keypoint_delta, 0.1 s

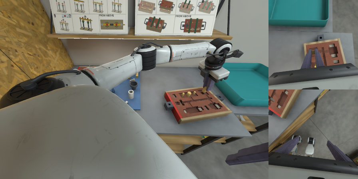R 303 301 -22, 0 100 0, 61 0 -79, 128. L 441 378 388, 40 92 6, 16 0 -99, 15. Base. Head 52 46. Camera 468, 0 71 70, 100 0 0

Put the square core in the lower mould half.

R500500500 L501502499498500515502500485 B500500500
